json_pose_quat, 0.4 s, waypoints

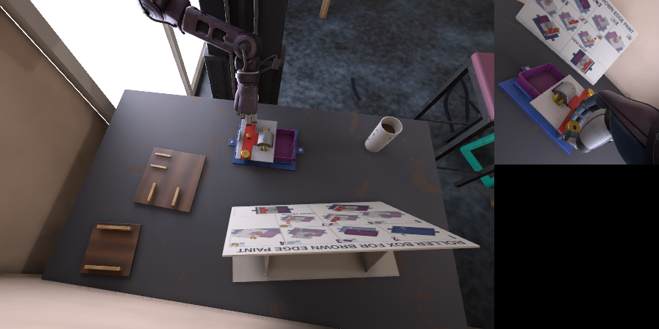R 132 52 62, -1 1 -100, 100 8 -1, 16, tips 17 25 104, 20 53 104, 6 54 105, -8 34 50, -18 33 45. Base. Camera 575 107 694, -41 -7 -91, -14 99 -1
{"arm": {"position": [0.132, 0.052, 0.062], "rotation": [0.006, -0.678, -0.735, 0.000], "gripper": 0.016, "thumb": [0.017, 0.025, 0.104], "index": [0.020, 0.053, 0.104], "middle": [0.006, 0.054, 0.105], "ring": [-0.008, 0.034, 0.050], "little": [-0.018, 0.033, 0.045]}, "base": [0.000, 0.000, 0.000]}

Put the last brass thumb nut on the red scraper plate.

{"arm": {"position": [0.130, 0.052, 0.061], "rotation": [0.002, -0.571, -0.821, 0.001], "gripper": 0.024, "thumb": [0.016, 0.021, 0.104], "index": [0.019, 0.057, 0.105], "middle": [0.004, 0.057, 0.105], "ring": [-0.008, 0.034, 0.052], "little": [-0.018, 0.033, 0.046]}}
